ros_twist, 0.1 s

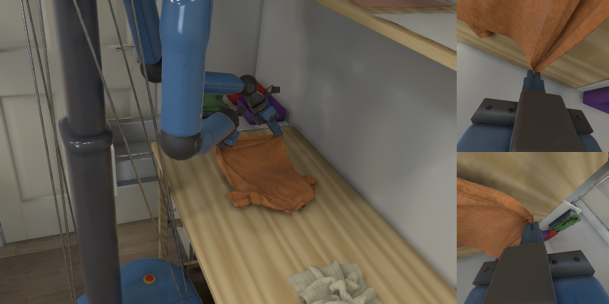R 344 107 885, 27 62 -74, -67 67 32, 3. L 569 99 888, 55 -21 -81, 5 97 -23, 3. Base. Camera -272 -1072 1665, 41 75 -52, 89 -44 7

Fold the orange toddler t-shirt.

right_twist: {linear: {x: -0.001, y: 0.100, z: -0.108}, angular: {x: 0.14, y: -0.12, z: -0.07}}
right_gripper: {position: 0.005}
left_twist: {linear: {x: -0.011, y: 0.106, z: -0.097}, angular: {x: 0.15, y: -0.14, z: 0.06}}
left_gripper: {position: 0.000}
cmd_vel: {linear: {x: 0.000, y: 0.000}, angular: {z: 0.00}}
